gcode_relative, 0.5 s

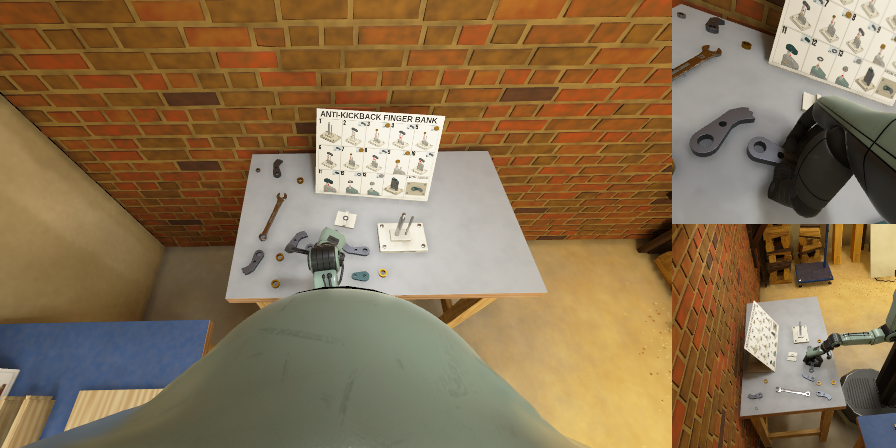R 531 77 837, 4 22 -97, 94 -33 -4, 7, tips 23 37 128, 24 73 130, 8 52 83, -13 48 74. Base. Camera 99 4 1709, 53 3 -85, 5 -100 0

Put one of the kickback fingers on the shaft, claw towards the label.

G91 G1 X0.3 Y-1.9 Z13.7 A0.0 B0.0 C0.0 S0.0
M100 (thumb) -0.1 -1.3 0.2
M100 (index) 0.1 1.6 0.5
M100 (middle) 0.1 1.1 -5.5
M100 (ring) 0.0 1.9 -5.6
